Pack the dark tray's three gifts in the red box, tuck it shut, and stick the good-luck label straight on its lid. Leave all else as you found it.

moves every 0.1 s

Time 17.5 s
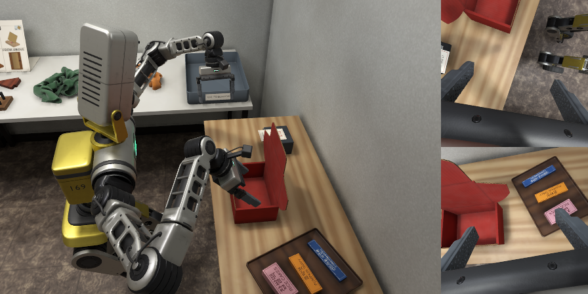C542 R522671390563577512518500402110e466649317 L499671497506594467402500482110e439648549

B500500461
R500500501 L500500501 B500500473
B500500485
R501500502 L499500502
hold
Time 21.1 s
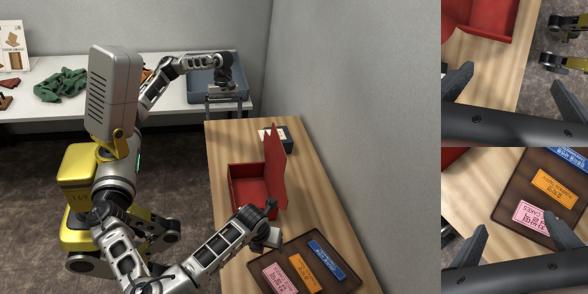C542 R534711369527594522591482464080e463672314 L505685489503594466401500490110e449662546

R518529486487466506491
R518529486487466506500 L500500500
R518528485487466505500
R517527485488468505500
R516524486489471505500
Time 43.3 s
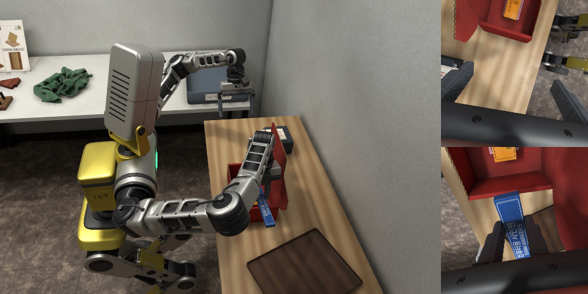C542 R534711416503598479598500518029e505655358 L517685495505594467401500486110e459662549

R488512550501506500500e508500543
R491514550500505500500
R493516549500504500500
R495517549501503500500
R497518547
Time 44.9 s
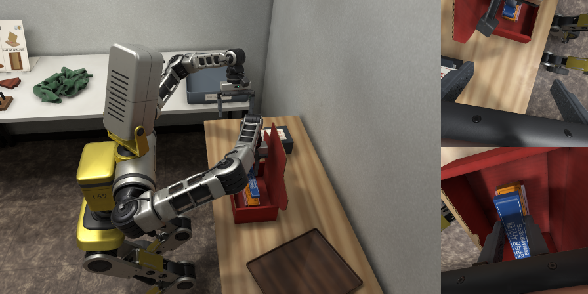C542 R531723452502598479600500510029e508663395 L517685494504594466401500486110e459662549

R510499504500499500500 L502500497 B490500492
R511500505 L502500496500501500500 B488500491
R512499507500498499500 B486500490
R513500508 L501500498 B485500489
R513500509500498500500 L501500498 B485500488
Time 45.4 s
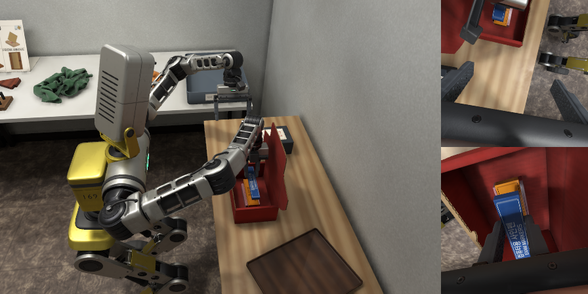C542 R531723450502598479600500508029e499665397 L513685488503594466400500491110e458662546

R513500509500498500500 L501500498500501500500 B486500489
R512500509500498500500 L501500500 B487500490
R509500510500498500500 L499500502500500500500 B488500491
R507500509500498500500 B490500492
R506500508 L499500502500499500500 B493500495
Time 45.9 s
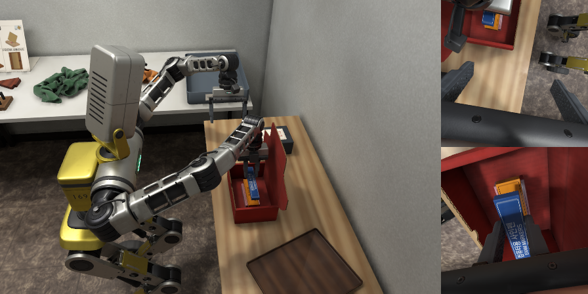C542 R531723450501598479600500508029e489669402 L508685484501594466400500495110e455662543

R504500507500499499500 L499500503 B496501497
R501500506500499499500 L498500504500499500500
R499500504500498500500 L498500503
R500500502 L499500502500499500500
R500500501
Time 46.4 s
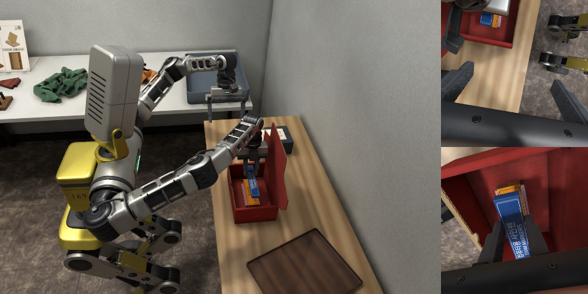C542 R531723452502598479599500510029e487670406 L507685485502594466400500494110e454662544

hold
hold
hold
R500514500
R500528500
R500532499
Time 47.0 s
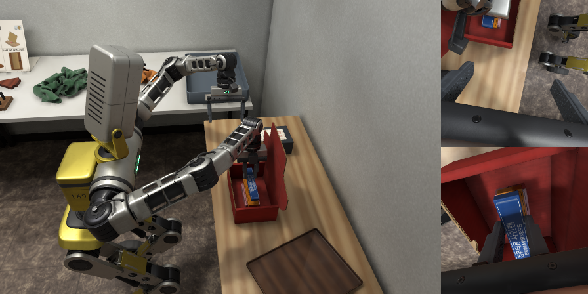C542 R530729452502598479599500510029e487673405 L507685485502594466400500494110e454662544

R500526499
R500516500
hold
hold
R500500500500500500513
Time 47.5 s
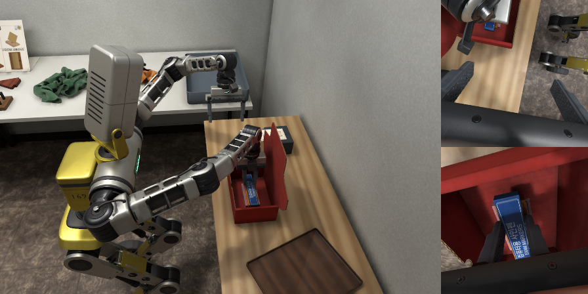C542 R530736452502598479599500510029e488676405 L507685485502594466400500494110e454662544

hold
hold
hold
R500498499 L502500500
R500488496502500500500 L511503502499500500500
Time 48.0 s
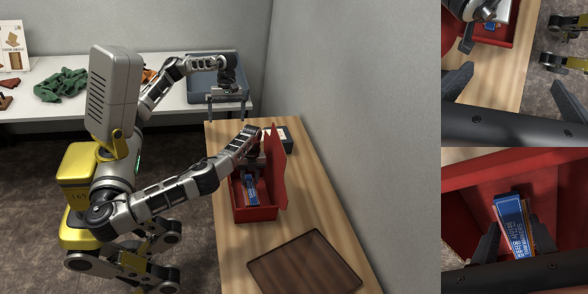C542 R530736452502598479599500510042e488676405 L508685485502594466400500494110e454662544

R501477491505500500500 L522506503498499500497
R502470480512501501500 L533509504496499500500
R502468469519500503500 L541510506496499499460
R503466463524500503500 L545511506496499499460
R503465463526500503497 L546511506495498499460
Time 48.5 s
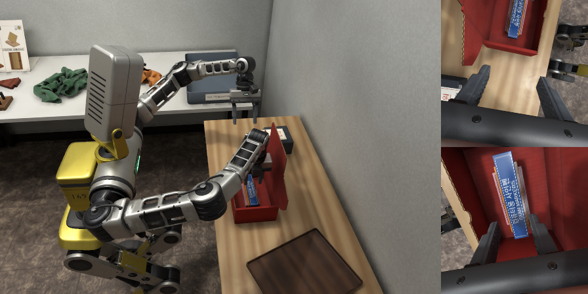C542 R531721440500600505600499510042e493667377 L525689488502592460400499493067e463665538

R505464464526500504500 L546511507495498499463
R507464464526500504494 L543510506496499499500
R510465464525500504500 L534508504497499499500
R513466463523500503496 L524506503498499499500
R518469462517500502500 L513503503
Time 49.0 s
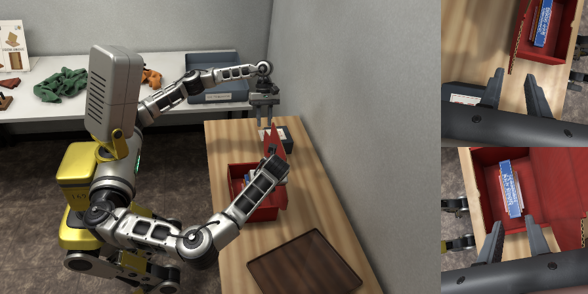C542 R536700419496586552600499509031e488670345 L545694490504588454400499490030e474667525

R523474460511500501500
R530482463
R536491467 L500500500
R534499477
R527505486
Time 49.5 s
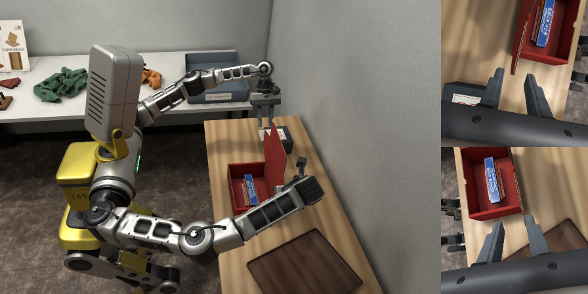C542 R552694402495582558600500510031e489670348 L546694490504589454400500490030e475667524

R515505494499500500500
hold
hold
hold
R499510507 L501510495
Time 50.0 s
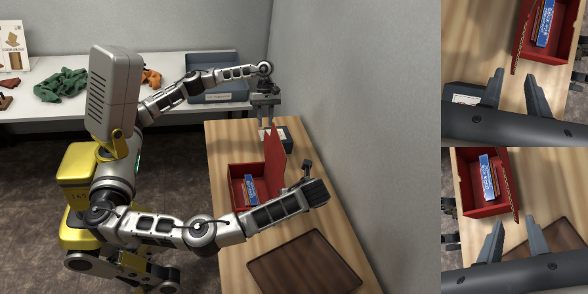C542 R555695401495582557600500510031e490670353 L546694490504589454400500490030e475667524

R498519513 L501520489
R498523515 L502525487
R498519514 L501521489e499505503
R499512509 L500513494e500502502
R500504503500500500469 L500504498499500499470
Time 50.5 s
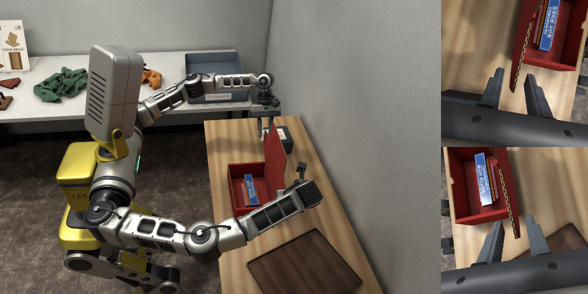C542 R554704407495582557600500510031e491675351 L546704485504589454400500490030e475671526

hold
L500499500500500500500
hold
R499500500500501500500 L500499500500499500500
R497500500500506500500 L497500499500494500500
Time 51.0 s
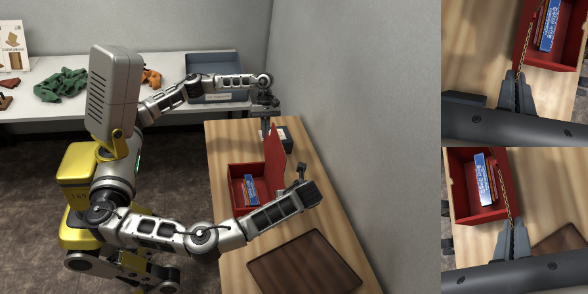C542 R554704407496582557600500508002e491675351 L546704485506588453401500489002e475671527

R494500500500511500500e490496477 L494500499500488500500
R491500500500518500500e486496469 L491499497500482500500
R489500501500523500500e485497468 L490499496500478500500
R488500502500525501500e483495471 L489499495500475501500
R488500503500525501500 L489500494500475501500
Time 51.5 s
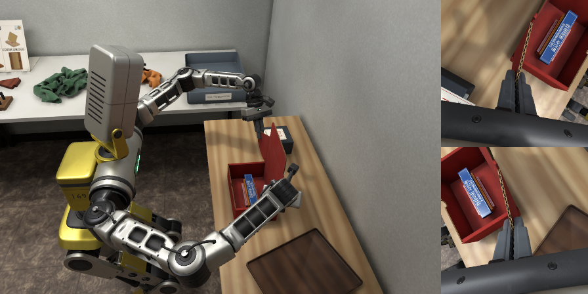C542 R549704408517582555595500470002e483673336 L541704483523588459412501453002e466670536

R488500504500525501500 L490500493500475500500
R489500506500525500500 L491500493500475500500
R489500507500525501500 L492499492500474501500
R490500507500525501500 L492499491500474501500
R491500508500525501500 L493500490500475501500
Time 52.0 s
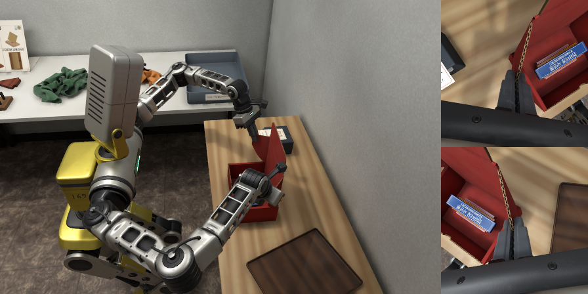C542 R544704411538582543575500434002e478667331 L537704480538588472439501421002e461666540

R492501509500525500500 L494500490500475500500e501485493
R493500510500525500500 L495500489499475501500
R493500510500525501500 L496499489500475501500
R495500511500525501500e506481524 L498500489500475501500
R495501511500525500500 L498500488500475500500
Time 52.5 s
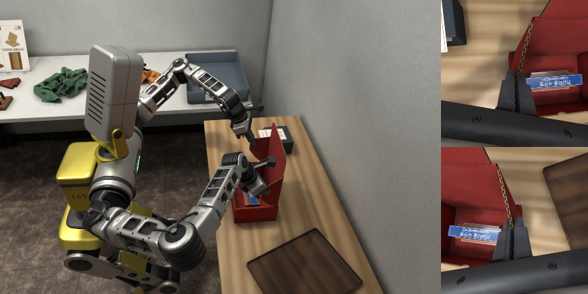C542 R540704416554582519533500406002e480658339 L535704474547588494485501401002e463659535

R494502510501524497500 L496502488499475496500
R491505509502522492500 L494504488500477492500
R488509507503519487500 L490507490500482486500
R485512505503514482500 L487511493500486481500e501493494
R484516501503508477500 L484515496501492477500e501498498
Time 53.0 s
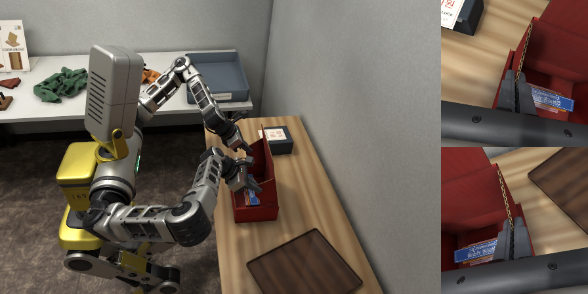C542 R534708420576565501500502400002e483653350 L530708469566574511519498402002e466654528

R484519498503503476500 L484517497502497476500e505504498
R487517498503500480500 L487516498502500480500e508508497
R491512499502500486500 L492511498501500486500e508508495
R496507500501501493500 L496506499500500493500
L499501500500500498526
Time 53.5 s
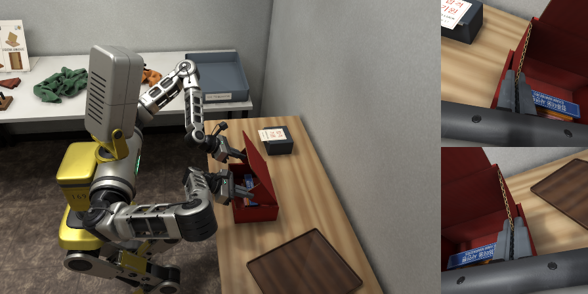C542 R529714420591542503500505400002e487657355 L525714468584553513518495402005e469657526

L500499500
R500501499
hold
L498502500500500501500
L489508498500501506500
L479515499499503511500
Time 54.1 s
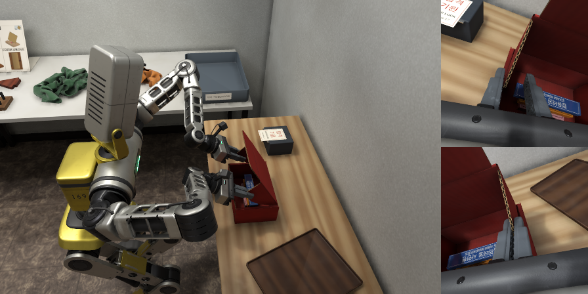C542 R529714420591542503501505400002e487657355 L523716468582556513518495402028e469657527

L476515508500505513500
L479511520502507512500e475501528
L490499531506512511500e461500537
L502487536509517510506e452501539
R500501500 L514475527511522509500e461496525
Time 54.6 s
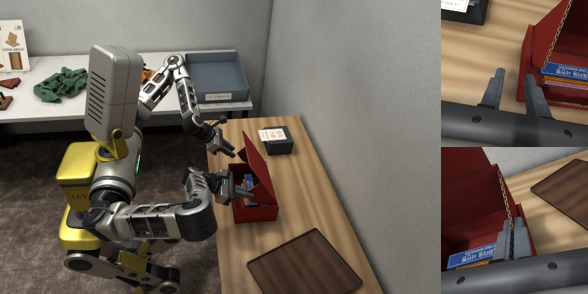C542 R529714420591542503501505400002e487657355 L516717479570571504500505400034e454658542

L522467513513525510505e479489508
L526462506514526510500
L526462504514526510504
L526462502514526510500
L524464500514526511507
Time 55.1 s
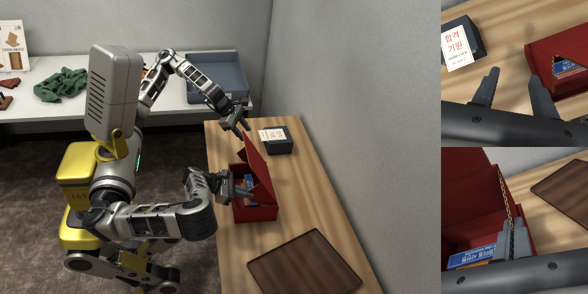C542 R529714420591542503501505400002e487657355 L529698483555583494454524415043e450651541

L521467493514526511500
L519470484514526510509
L516474473514526510500
L512478464513526510506
L509482456513525510500
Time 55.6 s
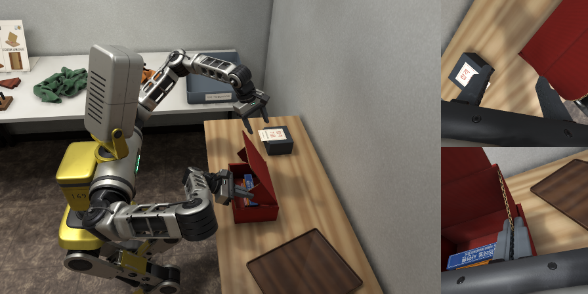C542 R529714420591542503500505400002e487657355 L537684475537593494419529449064e464645522

L506485451512523509500
L502491448510519507500
L498496448507514505500e513496447
L493501456505510503500
L487505467504507502500
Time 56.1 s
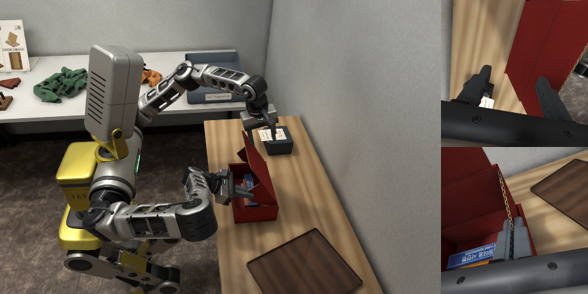C542 R529714420591542503501505400002e487657355 L537679446522598501403522487065e474642494

L483510481
L481513492
L482516497500500500503
L483520498500500501503
L487523499
